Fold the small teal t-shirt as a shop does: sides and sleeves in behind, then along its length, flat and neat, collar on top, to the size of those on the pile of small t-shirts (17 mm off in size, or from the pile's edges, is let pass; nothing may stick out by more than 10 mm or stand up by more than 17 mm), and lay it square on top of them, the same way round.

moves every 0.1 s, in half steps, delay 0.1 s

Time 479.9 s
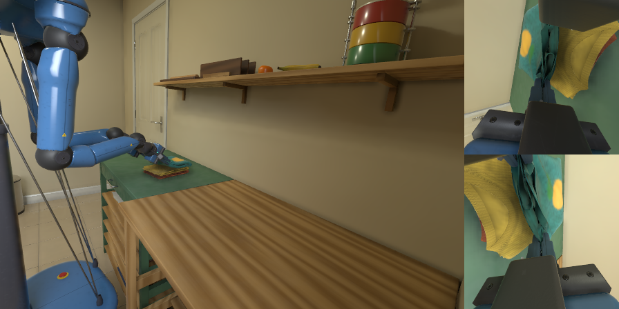C512 R414581537541557571532418547007e355551423 L385579552551557564468582452005e276552505

R496512494 L496514492503500499500
R496512494 L496514494503500499500
R497512495503500499500 L495516496503500499500
R497512497 L497516495503500499500
R497514497503500499500 L497514495
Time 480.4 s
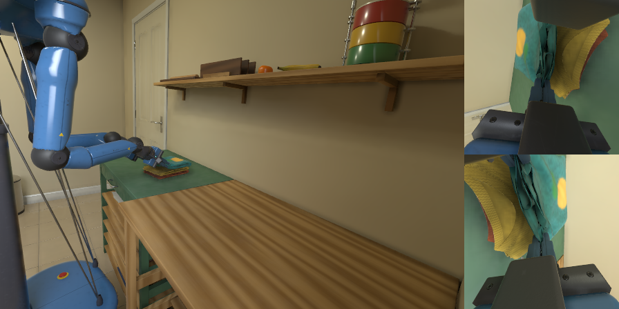C512 R413585536542555572531417546007e354551421 L384583550552555565469583454005e274552505

R497512497 L497514497501500498500
R499506497 L499510497501500498500
hold
hold
R500500500
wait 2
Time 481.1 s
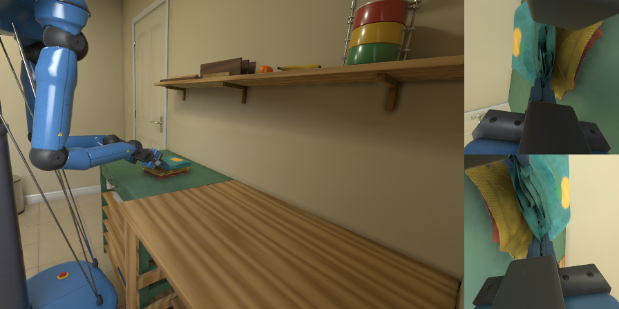C512 R412586535542555573530416545007e353551421 L383586549552554566470584455005e273552505

R499504497501500498500 L498506499503500499500
R499510497503500497500 L497512497
R499512497 L497514495503500499500
R499512497 L499512497
R499510497 L499512497
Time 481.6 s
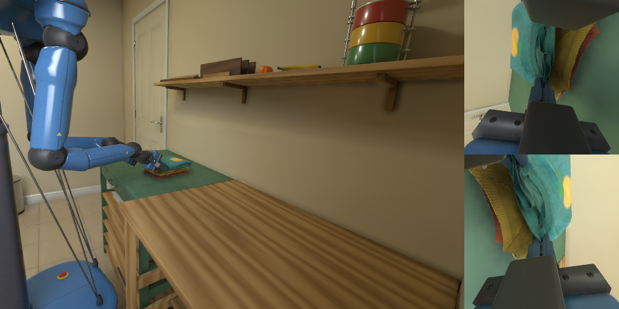C512 R412588535543552574529415544007e353550420 L383588549553552567471585456005e273552505

R499512497 L498512499
R499514497 L500512500
R499512497 L500510500
hold
L499508502
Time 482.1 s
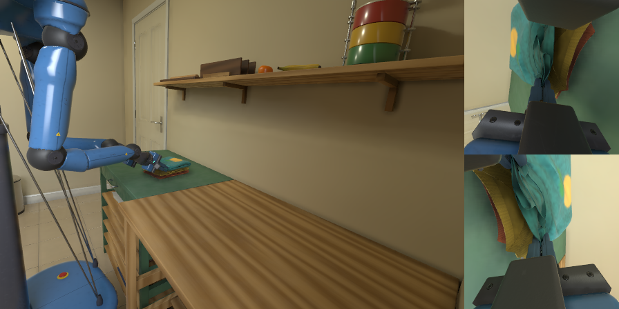C512 R412589535543552574528415543007e353550420 L383589548553552567471585457005e272552505

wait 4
R500506500497500501512 L499504502497500501511
R498504499497500501516 L499502502497500501514
R499502497 L500500500
R499500497499500502517 L497504497499500502510
R497504495 L496506494
